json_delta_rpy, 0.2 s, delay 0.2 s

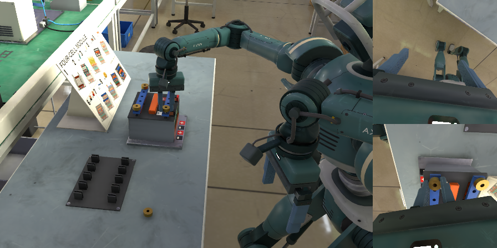R 455 -360 155, 0 1 -100, 100 0 0, 24. L 328 257 330, 0 0 -100, 0 -100 0, 110. Base. Camera 600 699 824, -17 -81 -57, -98 17 4

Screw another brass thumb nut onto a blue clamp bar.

{"right": {"rotation": {"roll": 0.1, "pitch": 0.0, "yaw": -25.2}, "grip": 0.00}}
